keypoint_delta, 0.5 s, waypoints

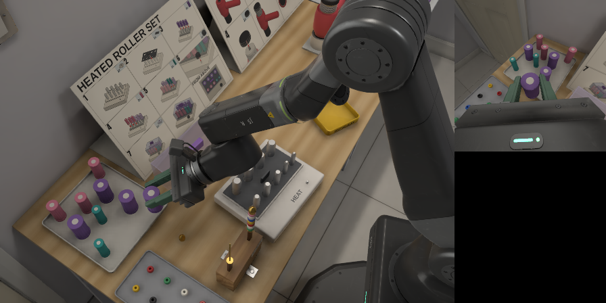R -164 800 427, -81 58 -11, -13 0 99, 34. Base. Camera 943, 0 83 56, 100 0 0

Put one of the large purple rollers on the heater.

R678477541491501566506501498 B500500500
